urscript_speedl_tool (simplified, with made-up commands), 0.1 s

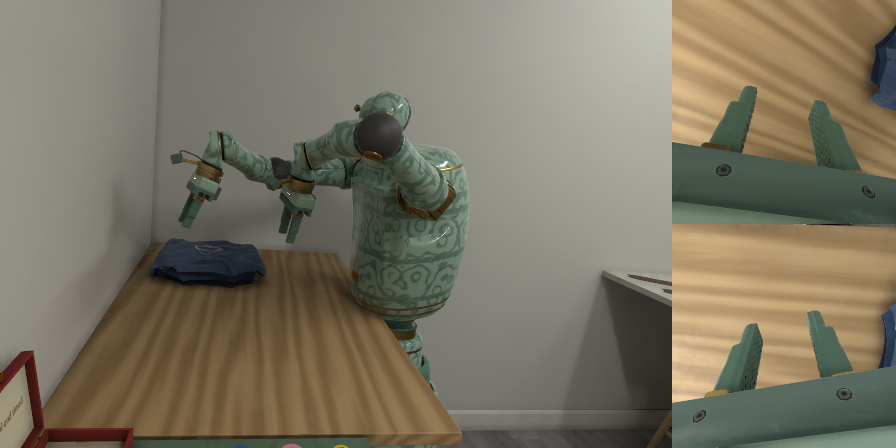R -350 284 1284, -34 93 -15, -44 -1 90, 41. L -93 291 1295, -17 98 14, -43 -20 88, 47. Base. Camera 1319, 2 19 98, 99 -11 0

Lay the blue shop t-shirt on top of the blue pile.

right: speedl(in_tool([-0.031, 0.052, 0.067, -0.23, -0.02, 0.06]), a=5)
right: rq_move(167)
left: speedl(in_tool([-0.024, 0.075, 0.084, -0.22, -0.07, 0.11]), a=5)
left: rq_move(110)
set_base([0.000, 0.000, 0.00])
